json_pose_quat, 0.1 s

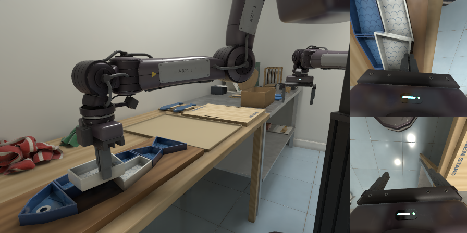R 392 -245 109, 0 0 -100, 68 73 0, 110. L -11 636 78, 1 0 -100, -86 -50 -1, 3. Base. Camera -477 589 314, 94 -24 -25, -25 -97 -3
{"right": {"position": [0.392, -0.245, 0.109], "rotation": [0.001, -0.368, -0.930, 0.000], "gripper": 0.110}, "left": {"position": [-0.011, 0.636, 0.078], "rotation": [0.003, -0.867, 0.498, -0.002], "gripper": 0.003}, "base": [0.000, 0.000, 0.000]}

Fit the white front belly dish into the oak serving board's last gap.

{"right": {"rotation": [0.001, -0.368, -0.930, -0.001]}, "left": {"position": [-0.029, 0.641, 0.078], "rotation": [-0.001, -0.869, 0.494, 0.001], "gripper": 0.000}}
